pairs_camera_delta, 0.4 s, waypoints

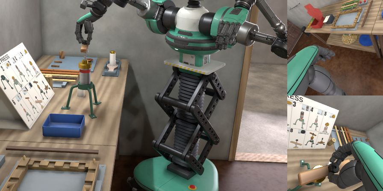R -258 -240 1576, -6 94 34, -79 -25 56, 23, tips 13 28 124, 25 66 125, 5 67 125, -10 43 56, -22 42 51. L 309 -195 1343, -6 93 35, 65 -23 73, 96, tips 15 12 123, 21 -106 124, 4 -106 125, -13 -107 122, -28 -104 102. Base. Camera 1472, 5 -93 -35

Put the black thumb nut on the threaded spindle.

R: position x=-1 y=-4 z=+0 rotation rx=+2.5 ry=-44.1 rz=-16.3 grip=+6 thumb thumb_x=+0 thumb_y=-3 thumb_z=+0 index index_x=+0 index_y=+2 index_z=+0 middle middle_x=+0 middle_y=+2 middle_z=+0 ring ring_x=+0 ring_y=-1 ring_z=+1 little little_x=+1 little_y=-1 little_z=+1 | L: position x=+0 y=+0 z=+0 rotation rx=+0.0 ry=+0.0 rz=-0.3 | base forward=-1 left=+0 turn_left=+0.0
